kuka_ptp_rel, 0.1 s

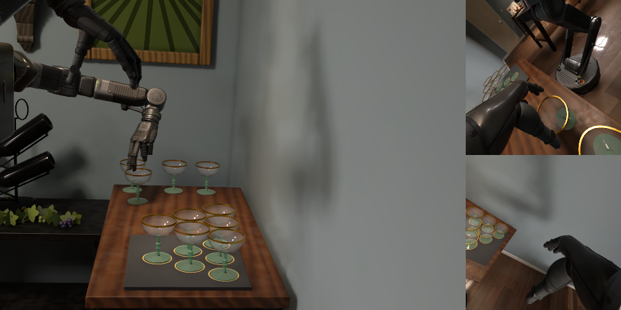R joints 119 68 -71 117 -88 101 -131, 372 -290 502, 0 0 -100, 100 0 0, 96, tips 15 -12 123, 21 106 124, 4 106 125, -13 107 122, -28 104 102. L joints 49 73 -56 70 116 -94 -112, 360 484 136, 0 0 -100, 25 97 0, 96, tips 15 12 123, 24 -106 124, 6 -106 125, -10 -40 66, -21 -39 60. Torso joints 331. Camera 559 -1388 641, 6 97 -24, 100 -4 6

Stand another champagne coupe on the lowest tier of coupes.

R: PTP_REL {A1 0.09, A2 -0.09, A3 0.03, A4 -0.12, A5 0.04, A6 0.10, A7 -0.02}
L: PTP_REL {A1 1.64, A2 -0.64, A3 -3.52, A4 -1.31, A5 0.58, A6 1.12, A7 -1.67}
